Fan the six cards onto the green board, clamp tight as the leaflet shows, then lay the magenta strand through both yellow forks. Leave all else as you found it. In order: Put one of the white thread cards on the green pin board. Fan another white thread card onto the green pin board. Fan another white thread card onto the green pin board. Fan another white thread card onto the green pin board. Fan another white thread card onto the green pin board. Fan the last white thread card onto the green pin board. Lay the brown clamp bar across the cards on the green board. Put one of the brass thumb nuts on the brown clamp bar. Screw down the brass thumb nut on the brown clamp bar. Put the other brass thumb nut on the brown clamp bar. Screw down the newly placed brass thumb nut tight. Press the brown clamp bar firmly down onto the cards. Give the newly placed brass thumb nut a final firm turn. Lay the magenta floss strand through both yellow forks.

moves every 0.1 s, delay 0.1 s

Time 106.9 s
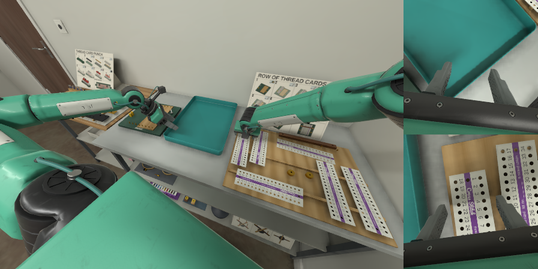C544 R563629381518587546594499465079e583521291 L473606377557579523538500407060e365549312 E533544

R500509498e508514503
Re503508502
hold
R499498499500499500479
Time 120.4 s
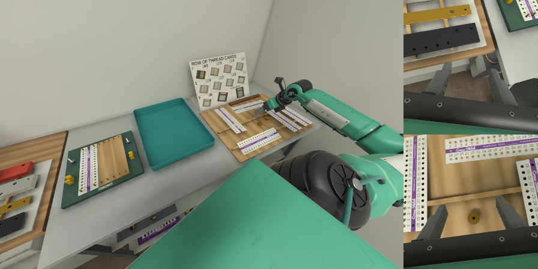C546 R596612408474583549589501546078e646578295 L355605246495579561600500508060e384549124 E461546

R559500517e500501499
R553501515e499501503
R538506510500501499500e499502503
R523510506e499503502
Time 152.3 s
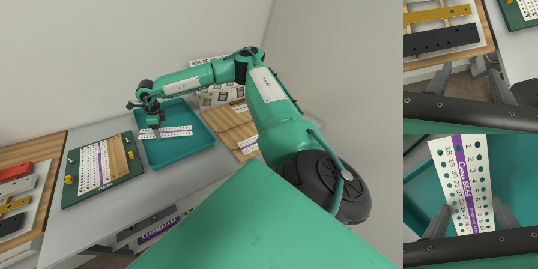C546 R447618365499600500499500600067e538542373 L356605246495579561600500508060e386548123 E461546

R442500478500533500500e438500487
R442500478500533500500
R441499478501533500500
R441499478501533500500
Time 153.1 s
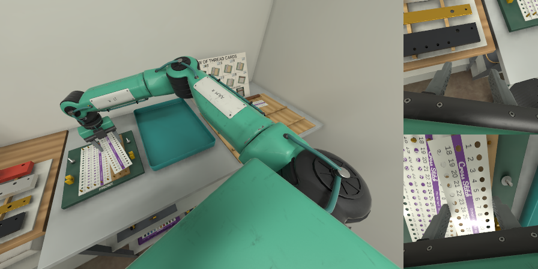C546 R398619347501600501581498559067e489546352 L356605246495579561600500508060e386548123 E461546

R481515493500513501500
R493517498
R499512500
hold
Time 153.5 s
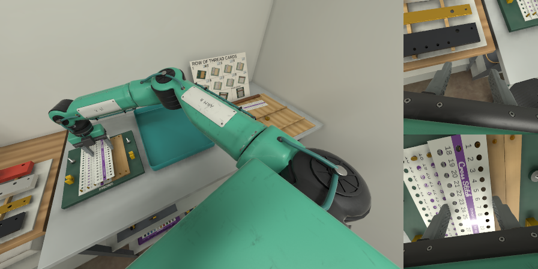C546 R392625345501600500587499549067e483551348 L356605246495579561600500508060e386548123 E461546

R501499500
hold
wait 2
R503499501
hold
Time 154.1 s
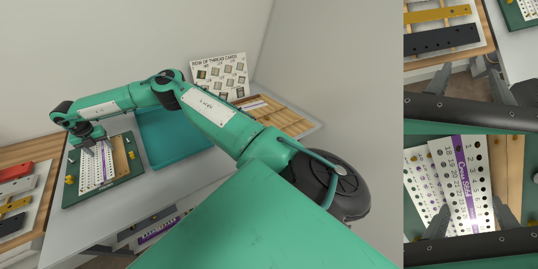C546 R392625345501600500587499549067e483551348 L356605246495579561600500508060e386548123 E461546

hold
hold
R502501499
R503503499500500501500
R503505500
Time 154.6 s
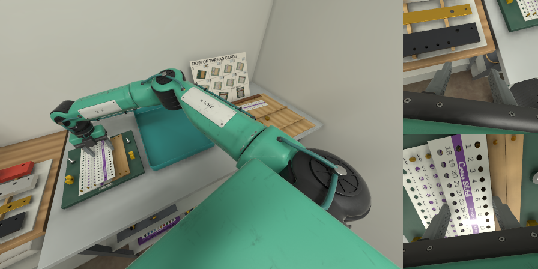C546 R392626345501600501587499549067e484551349 L356605246495579561600500508060e386548123 E461546

R502506500500500500510
R501504499500500500508
hold
R501499500
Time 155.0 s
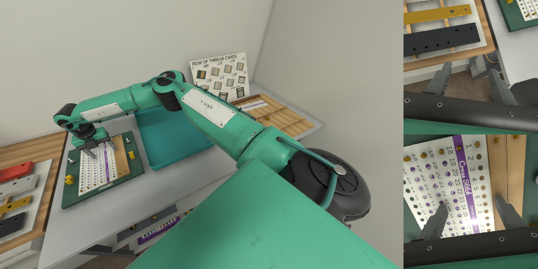C546 R393628345500600501587499549075e484552349 L356605246495579561600500508060e386548123 E461546

hold
hold
hold
R502483500
R505467500
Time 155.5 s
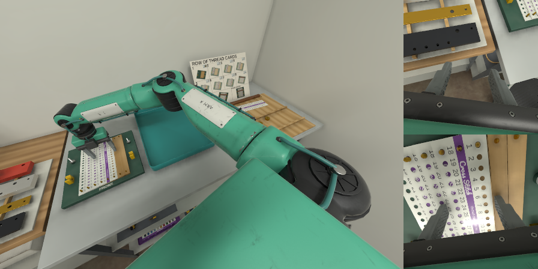C546 R393628345500600500587499549075e484551349 L356605246495579561600500508060e386548123 E461546

R519463503500504500500
R535471504500508500500
R551483507500512500500e544478528
R562493508499514500500e550480529
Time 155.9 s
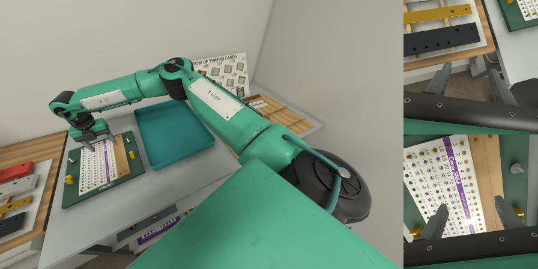C546 R402614346500600501590500543075e497541357 L356605246496579561600500508060e386548123 E461546

R566498509499515500500
R566500508499515500500
R567500508499515499500
R567499509500515499500
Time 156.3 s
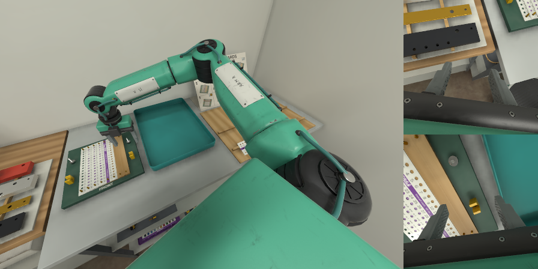C546 R429614350499600501598501522075e521535368 L356605246496579561600500508060e386548123 E461546

R567499509500515499500
R566500508499515499500
R566500508499516499500
R567500508500516499500e563498501
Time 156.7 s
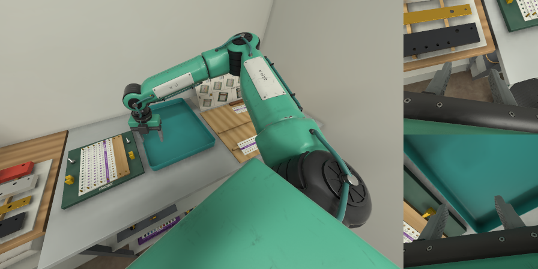C546 R456614354499600500600501500075e548533372 L356605246496579561600500508060e386548123 E461546

R566500508500515499500e564499497
R566499508499515500500
R566500509499515500500
R566500509500515499500
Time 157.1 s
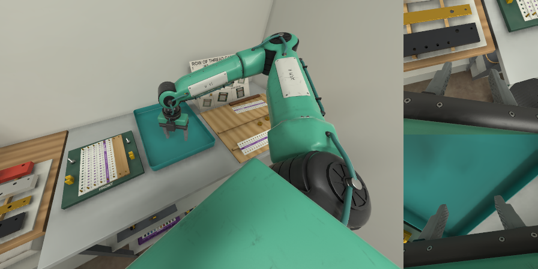C546 R484613357499600500597501478075e577535369 L356605246496579561600500508060e385548123 E461546

R566500508500515499500
R565500508500515499500e568520472
R566500509500515499500
R565499509500516499500
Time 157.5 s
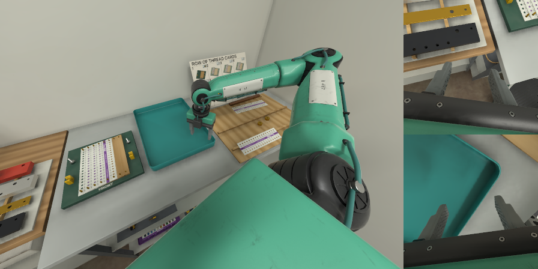C546 R511614361499600500590501457075e607545357 L355605246495579561600500508060e385548123 E461546

R565500508500516499500
R565500508500515499503
R565500509500515499500
R565500509500515499500
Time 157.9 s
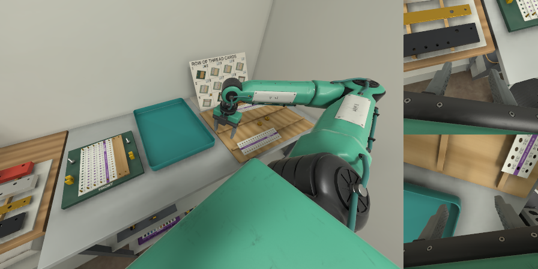C546 R538614364499600500578501438078e630562336 L355605246495579561600500508060e385549123 E461546

R565500509500515499500
R566500509500515499500
R566500509500515499500
R565500509500515499500e517510454
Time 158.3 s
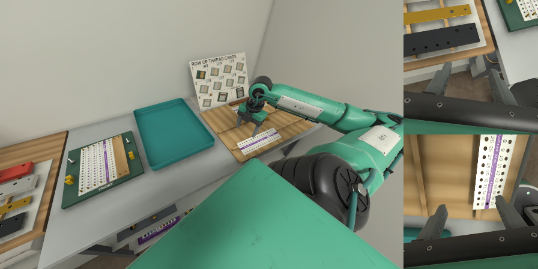C546 R565614368499600500563501422078e641574313 L355605246495579561600500508060e385549124 E461546

R559502508500515499500e514496462
R550504506500513499500e511493469
R534510504500508499500e506498480
R518514502
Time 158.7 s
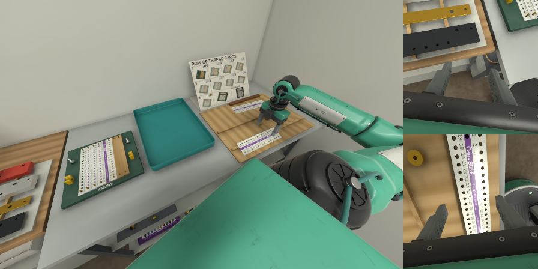C546 R588615371499600500546500411078e646574299 L355605246495579561600500508060e384549124 E461546

R508511501
hold
hold
hold
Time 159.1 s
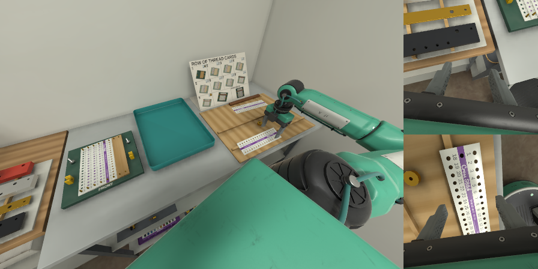C546 R591619372500600500546500411078e646574298 L355605246495579561600500508060e384549124 E461546

hold
hold
R499500499
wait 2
R500499499
hold
R500501499
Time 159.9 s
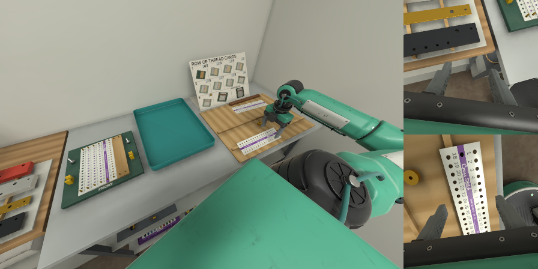C546 R590619372500600500546500411078e646573298 L355605246495579561600500508060e384549124 E461546

R500512500
R500523501
R501524500e500501499
R501520500e500505498
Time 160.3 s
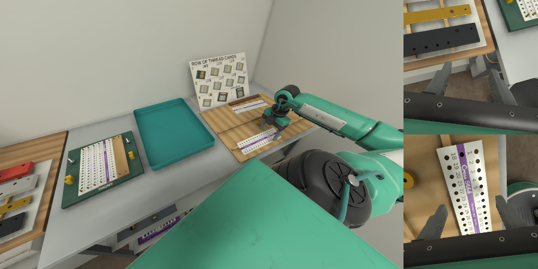C546 R590627372500600499546499411078e646573298 L355605246495579561600500508060e384549124 E461546

R501517499
R500515499501500500500
R500509499
hold
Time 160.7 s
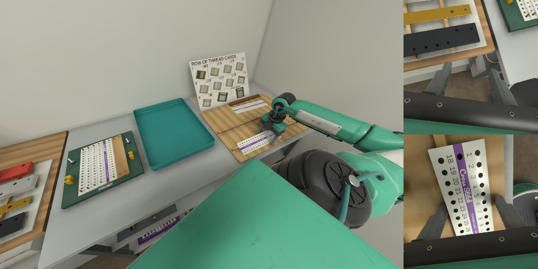C546 R590633372500600500546500411078e646574298 L355605246495579561600500508060e384549124 E461546

hold
R501499499500500500484
hold
hold
